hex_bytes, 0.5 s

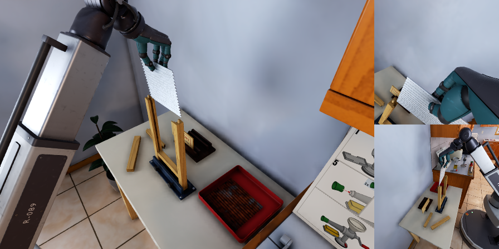R -106 290 618, -3 100 6, 72 -2 69, 1, tips 15 38 122, 21 54 121, 4 54 123, -12 53 119, -28 52 107. Base. Camera 798, -2 64 76, 100 4 0

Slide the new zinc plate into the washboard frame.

81480B73D8317E3857FFF800800800800800800800800800800800800800800800800800800
